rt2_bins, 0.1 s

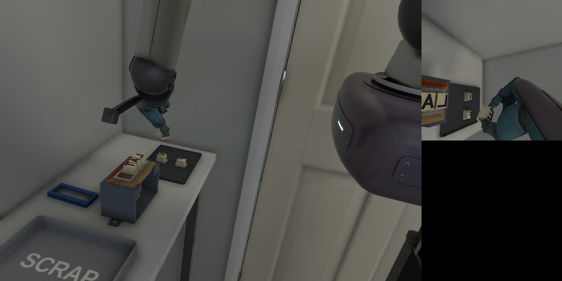R 505 -167 159, -26 -47 -84, 82 -57 6, 9, tips 15 30 124, 15 62 125, 7 45 62, -10 43 56, -22 42 51. Base. Camera 223 472 465, 22 -88 -42, -95 -29 12

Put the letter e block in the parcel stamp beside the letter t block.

0 129 141 130 126 128 142 255 128 128 128 128 128 128 128 128 128 128 128 128 128 128 128 128 128 128
